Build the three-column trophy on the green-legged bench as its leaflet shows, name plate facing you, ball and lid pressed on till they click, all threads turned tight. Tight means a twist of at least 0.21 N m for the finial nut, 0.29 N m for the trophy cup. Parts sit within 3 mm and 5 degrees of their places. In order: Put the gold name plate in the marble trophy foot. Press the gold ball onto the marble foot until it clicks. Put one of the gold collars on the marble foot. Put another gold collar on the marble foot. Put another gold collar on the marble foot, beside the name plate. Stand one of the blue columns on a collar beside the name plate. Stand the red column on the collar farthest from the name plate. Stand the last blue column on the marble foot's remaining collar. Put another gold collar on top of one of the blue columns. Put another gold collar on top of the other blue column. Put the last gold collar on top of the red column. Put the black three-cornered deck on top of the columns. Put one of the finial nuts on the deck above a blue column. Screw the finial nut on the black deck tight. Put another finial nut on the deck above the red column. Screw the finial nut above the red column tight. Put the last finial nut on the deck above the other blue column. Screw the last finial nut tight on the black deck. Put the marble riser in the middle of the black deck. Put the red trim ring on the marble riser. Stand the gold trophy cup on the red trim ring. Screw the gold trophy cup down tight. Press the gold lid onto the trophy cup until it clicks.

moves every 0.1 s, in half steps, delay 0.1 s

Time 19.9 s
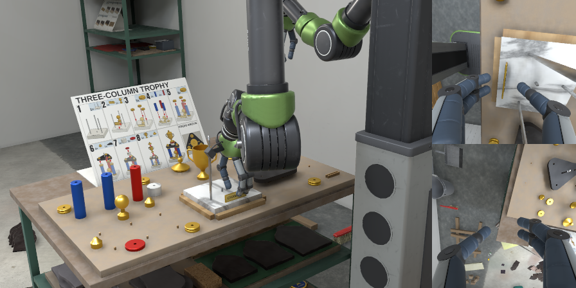C519 R552583694500600500443500418045t500469645i512530646m488530646e579558608 L504639568506600495440507580045t500531645i512469646m488470647e519581471

R436586460501454502500 L467360509500460500500
R432592457501450502500 L456360517497456500500
R432594457501450502500 L443364524496454498500
R431592456501450502500 L420386523496452498500
R431592456500450500500 L397416515496452498500
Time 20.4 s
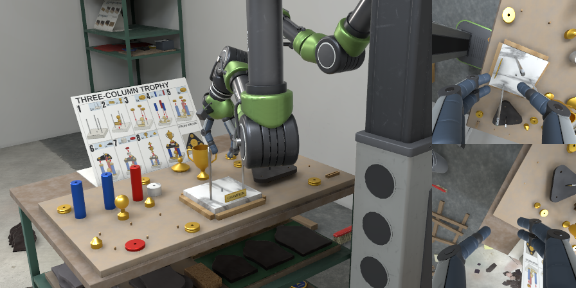C519 R541598688500600500469500405045t500469645i512530646m488530646e579564600 L497616571508600496422508562045t500531645i512469646m488470647e519582478

R431592456500450500500 L378458502496450498500
R431592456501450502500 L365496486498450497500
R431592456501450502500 L362528476499452498500
R431590456501450502500 L362548469499454498500
R431592456501450502500 L368562467498456501500
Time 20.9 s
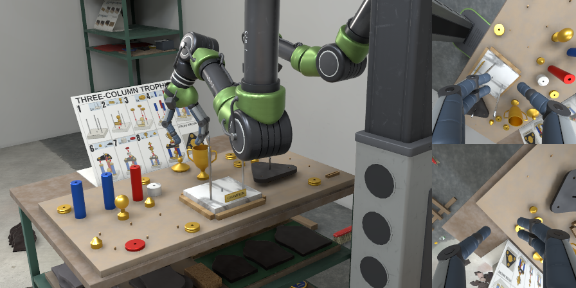C519 R527617680501600500503500400045t500469645i512530646m488530646e578568593 L473611571511599498406511533045t500531645i512469646m488470647e516582492

R432592457501450502500 L369570466498456501500
R432594457500450503500 L371576465498456501500
R432594457500450503500 L372576462498456501500
R432592457500450503500 L374576462498456501500
R434590459501452502500 L378574464500458503500
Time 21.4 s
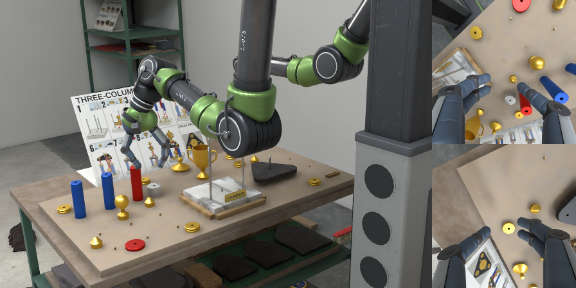C519 R513635672500600499536499407045t500469645i512530646m488530646e576568590 L447624565513599500401513504045t500531645i512469646m488470647e511582497

R445584465501460502500 L396572469500464503500
R461574474501470502500 L424566476500474503500
R478554484501482502500 L455550486500484503500
L480530492
R499512496
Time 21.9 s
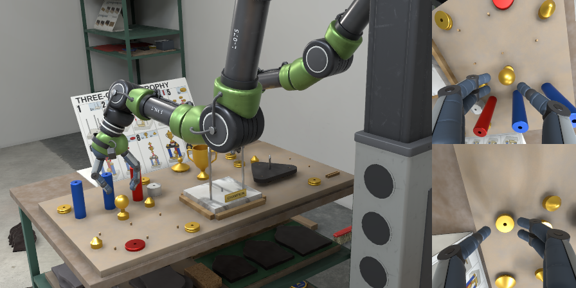C519 R504650667500600500556500417045t500469645i512530646m488530646e570564592 L430637561512599502402513484045t500531645i512469646m488470647e503580502

hold
L502500499500500500500
hold
L502498499
L502498499
